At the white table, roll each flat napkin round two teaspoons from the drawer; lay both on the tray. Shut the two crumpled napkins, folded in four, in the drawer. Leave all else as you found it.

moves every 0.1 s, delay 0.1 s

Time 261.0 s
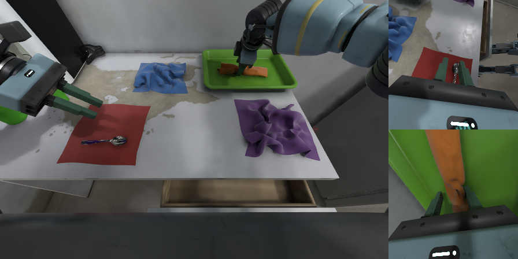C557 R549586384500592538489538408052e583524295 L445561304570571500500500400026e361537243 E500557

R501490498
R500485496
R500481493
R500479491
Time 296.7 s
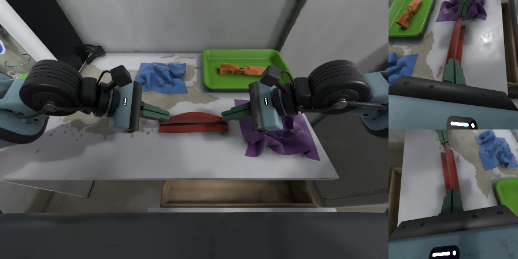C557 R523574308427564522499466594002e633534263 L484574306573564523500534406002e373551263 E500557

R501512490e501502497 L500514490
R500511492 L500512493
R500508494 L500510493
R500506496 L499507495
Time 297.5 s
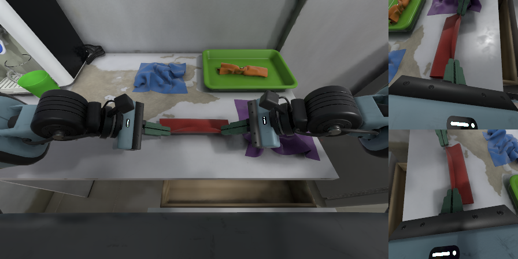C557 R523581303426564522499466594002e634536262 L484581301574563523501534406002e372554260 E500557

L500500500
hold
R500500500
R500500499 L500500499
R500501498499500500500 L500501498499500500500
R500502497498500500500 L500502497498500500500
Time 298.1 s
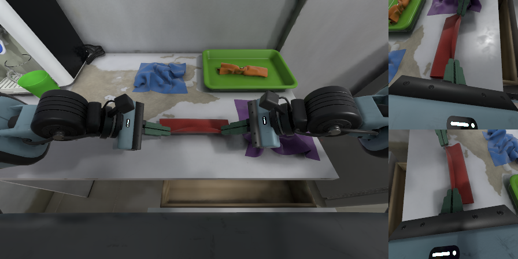C557 R523581302426564522499466594002e634536262 L484581300574563523501534406002e372554260 E500557

R500502497497500500500 L500502497497500500500
R500503496497500500500 L500502496497501500500
R500503495497500500500 L500503496497501500500
R500503496497500501500 L500503496497500500500
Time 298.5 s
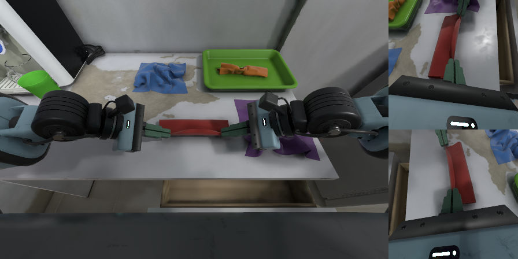C557 R523582301426564519499471596002e634536262 L484582299574564520500530405002e372554260 E500557

R500502497497500501500 L500503497497500500500
R500502499497500500500 L500502498496500500500
R500502500497500499500 L500502500496500500500
R500503499496500500500 L500502500497500500500
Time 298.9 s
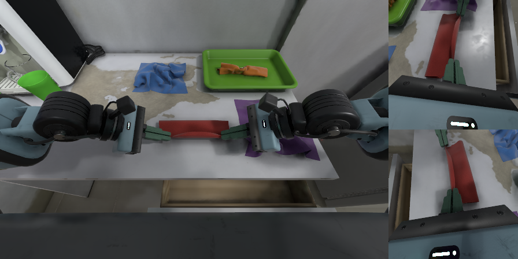C557 R523583300426565516499475597002e634537262 L484583298574565517500525403002e372554260 E500557

R500502500496500500500 L500502499497500500500
R501502500497500500500 L500503499497500500500
R500502500497500500500 L500503500497500500500
R500503500497501500500 L500502500497500500500
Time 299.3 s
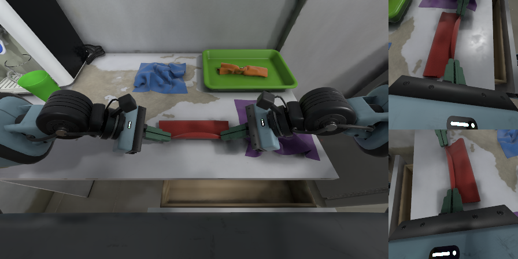C557 R523584300426566513499480598002e633537262 L484584298574566513500520402002e373555260 E500557

R500502499497500500500 L500502500497500500500
R500502499497500500500 L500502500496500500500
R500502500496500500500 L500502500496500500500
R500502500497500500500 L500502500497500500500
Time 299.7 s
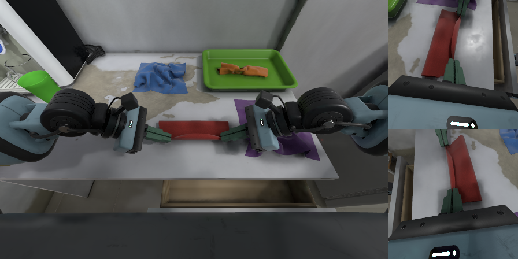C557 R522585299426566510500485599002e633538263 L485585298574566510500514401002e373555261 E500557

R500502500497500500500 L500502500498500500500e500497501
L500502499498500500500
R500501500499500500500
L500501500499500500500
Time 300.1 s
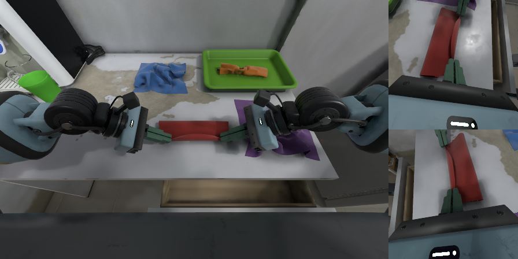C557 R522586300426566507500489599002e633538264 L485586298574567508500511401002e373555261 E500557

hold
hold
hold
hold
R500500500500500500514 L500500500500500500514
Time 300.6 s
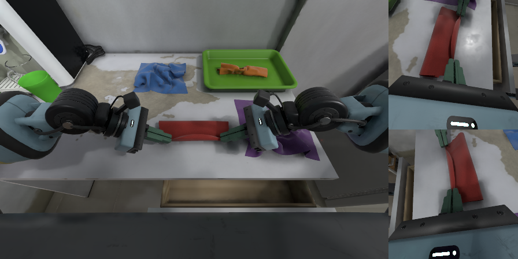C557 R522586300426566507500489599002e633538264 L485586298574567507500511401002e373555262 E500557

R500500500500500500512 L500500500500500500512
hold
hold
hold
hold
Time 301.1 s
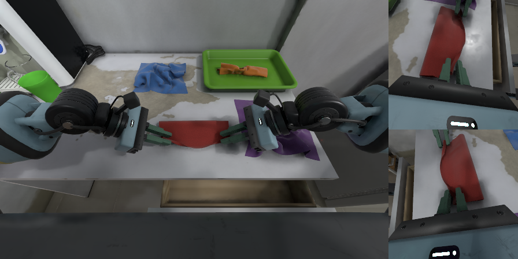C557 R522586300426566507500489599014e633538264 L485586298574567507500511401014e373555262 E500557

R501500499499500500500
R501501499 L500500499499500500500
R500501499498500500500 L499500499498500500500
R500501499497500500500 L499501499497500500500
R500501499497500500500 L500501499497500500500
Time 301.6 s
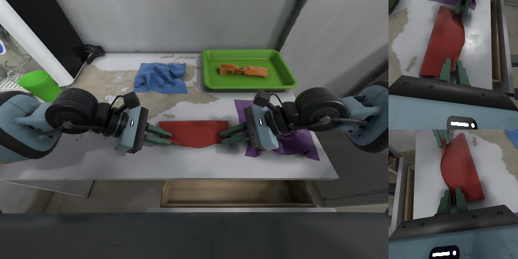C557 R523587299426567505500492600014e632539264 L484586297574567506500509400014e373555262 E500557

R500501499497500500500 L500501499497500500500
R500501498497500500500 L500501499497500500500
R500501498497500500500 L500501498497500500500
R500501499497500500500 L500501498497499500500
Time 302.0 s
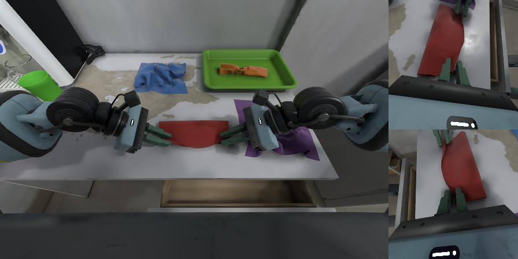C557 R523587298426567502500496600014e632539264 L484587297574567503500504400014e374555262 E500557

R500501498497499500500 L500501498497499500500
R500501496 L500501495498500500500
R500500493499500500500 L500500493
R500500491 L500500491
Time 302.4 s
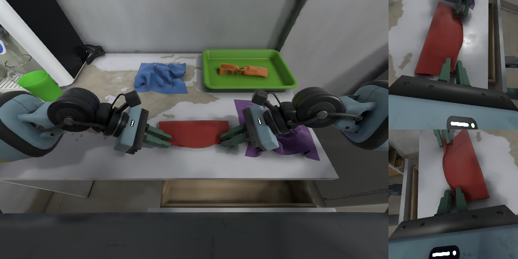C557 R523588297426567499499500600014e632539264 L484587295574567501501500400014e373555261 E500557

R500500491 L500500491
R500500491e502494498 L500500491
R500499492e502495498 L500499492
R500496494500500499500 L500496494
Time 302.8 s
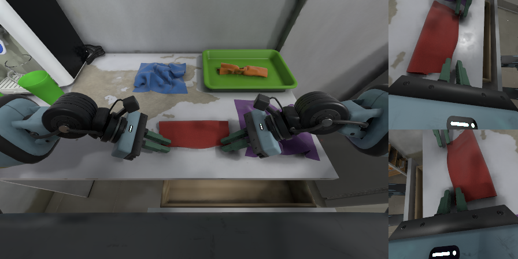C557 R523587293426567499499500600014e633538263 L484587291574567501501500400014e372555260 E500557

R500493496 L500493497500500501500
R500492498500500499500 L500493498
R500493499 L501493499
R500494499 L500494499500500501500
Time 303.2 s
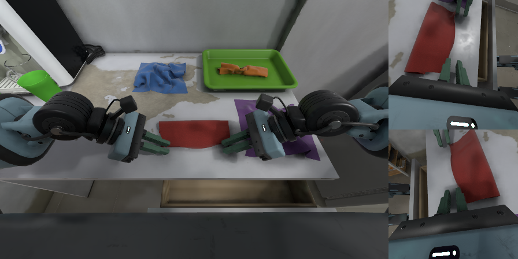C557 R523584291427568500499500600014e634536262 L484584289574568501501500400014e372553260 E500557

R500496500500500499500 L500496499
R500498500
hold
hold
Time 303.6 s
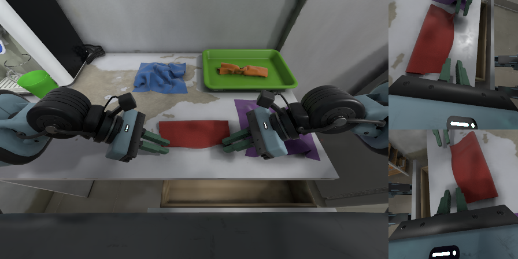C557 R523583291427569500499500600014e633535262 L484583289573568501501500400014e372553261 E500557

R501499501500500500540 L500498501500500500540
R501497502500500499540 L499497503500501501540
R501494503500500498538 L498495505499501502540
R500492504500500497500 L498493506499500503530
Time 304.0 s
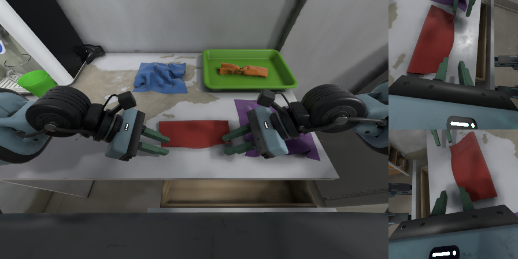C557 R523582292428569499499500600045e633535263 L484582290572569500500500400039e373552262 E500557

R501491507500500496500 L497491508500500504500
R501491510500500496500 L496491510500500504500
R500494513500500496500 L498493513500500504500e505491509
R500497516500500497500 L499496516500500503500
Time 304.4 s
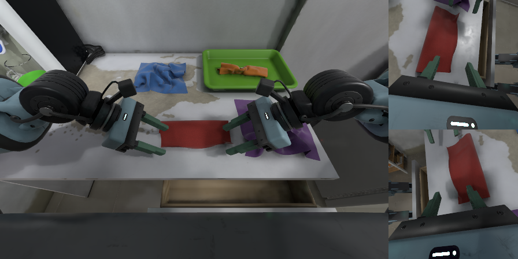C557 R523578295432573500499500600062e631532266 L483578294568573500500500400062e375549265 E500557

R500499517500500497500 L500499517500500503500
R500501517500500497500 L500500517500500504500
R499500518500500497500 L500500518500500504500
R500500518500500496500 L500500518500500503500
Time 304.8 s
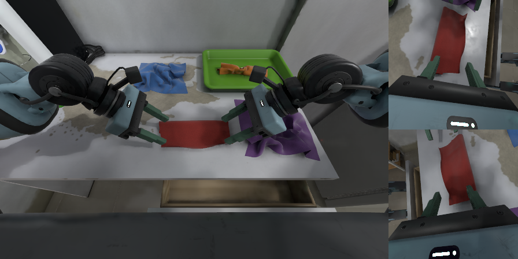C557 R523578303435576499499500600062e627531270 L483578302564577500500500400062e379548270 E500557

R500500518500500497500 L500500517500500503500
R500502516500500497500e492494508 L500501516500500503500
R500507512500500497500e493496507 L500507513500500503500
R500511508501500498500 L500512508500500503500
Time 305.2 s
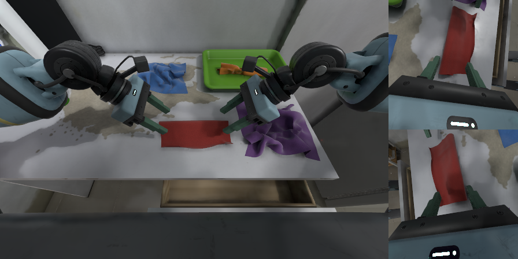C557 R523579310439579499499501600062e623530274 L483578309561579499500499400062e382548274 E500557

R500516504 L500515504
R500515502500500499500 L500515502
R500513501 L500514501
R500511500 L500511500
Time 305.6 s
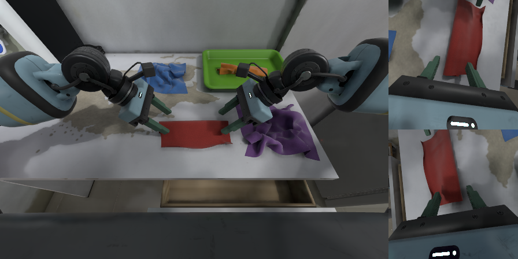C557 R523585312441581499499501600062e622532275 L483585311559581499500499400062e383551274 E500557

R500508500 L500508500
R500505500 L500505500
R500503500 L500503500
hold
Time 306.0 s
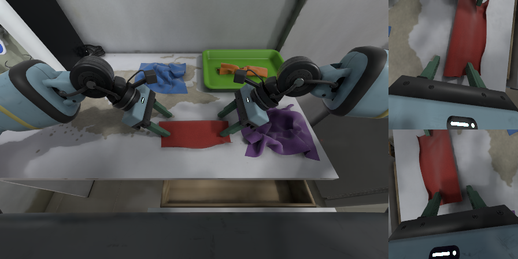C557 R523588312441581499499501600062e622534275 L483588311559581499500499400062e383552274 E500557

hold
hold
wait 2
R500500500500500500497 L500499500500500500497
hold
